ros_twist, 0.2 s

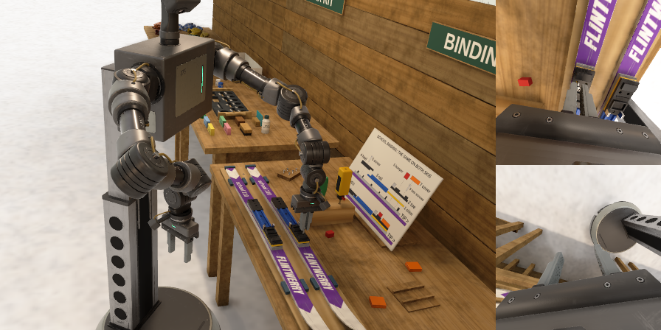R 282 -341 952, 0 0 -100, -95 31 0, 58. L 573 35 920, 0 0 -100, -79 -62 0, 8. Base. Camera 840 -1385 1836, -30 85 -44, 93 37 8

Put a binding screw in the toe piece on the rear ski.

right_twist: {linear: {x: 0.000, y: 0.000, z: 0.000}, angular: {x: 0.00, y: 0.00, z: 0.00}}
right_gripper: {position: 0.058}
left_twist: {linear: {x: 0.004, y: -0.001, z: -0.001}, angular: {x: 0.00, y: 0.00, z: 0.00}}
left_gripper: {position: 0.005}
cmd_vel: {linear: {x: 0.000, y: 0.000}, angular: {z: 0.00}}
